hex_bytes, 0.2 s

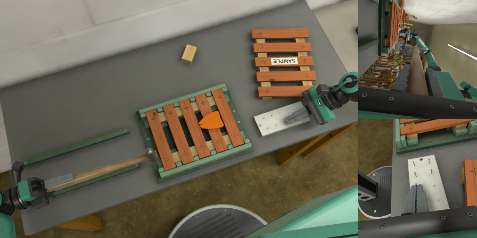R 358 1024 370, -72 65 -25, -32 0 95, 0. L -286 917 163, 94 -8 33, -8 -100 -2, 32. Base. Camera 1060, 0 94 34, 100 0 0

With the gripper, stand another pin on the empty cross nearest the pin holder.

7E37FD80E7F87FB7F8FFB800800800800800800FF3800800800
